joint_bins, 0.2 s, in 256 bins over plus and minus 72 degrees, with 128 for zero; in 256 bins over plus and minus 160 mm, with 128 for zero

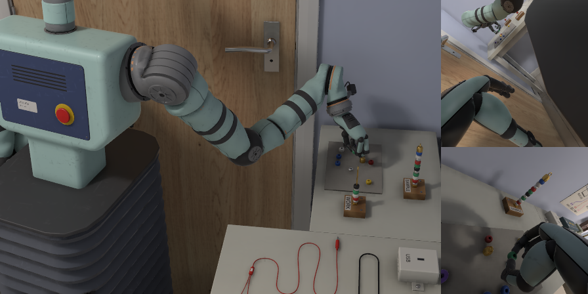R joints 30 20 32 81 21 -142 138, 403 -557 39, 0 0 -100, -55 -84 0, 3, tips 14 27 90, 16 49 91, 5 37 56. L joints -8 -2 -24 144 66 -130 11, 249 60 81, 0 0 -100, -42 91 0, 81, tips 13 10 103, 18 -89 104, 3 -90 105. Torso joints 254. Base. Camera -1061 -901 1102, 74 36 -57, 42 -91 -4

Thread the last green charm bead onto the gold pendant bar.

124 128 131 147 134 121 112 1 128 128 128 128 128 128 128 128 128 128 128 128 128 128 128 128 255 128 128 128 128 128 128 128 128 128 128 128 128 128
